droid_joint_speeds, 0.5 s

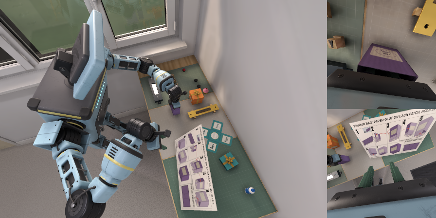R joints 129 51 -91 116 -90 85 54, 485 -215 373, 39 6 -92, 19 -98 2, 45. L joints 72 27 -67 82 -121 91 70, 520 164 39, 0 0 -100, 36 -93 0, 25. Torso joints 470. Base. Camera 552 -455 1142, -9 48 -87, 99 8 -6

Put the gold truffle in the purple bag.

[0.00, 0.00, 0.00, 0.00, 0.00, 0.00, 0.00, 0.59, 0.00, 0.00, 0.00, 0.00, 0.00, 0.00, 0.00, 0.71, 0.000, 0.000, 0.000, 0.000]
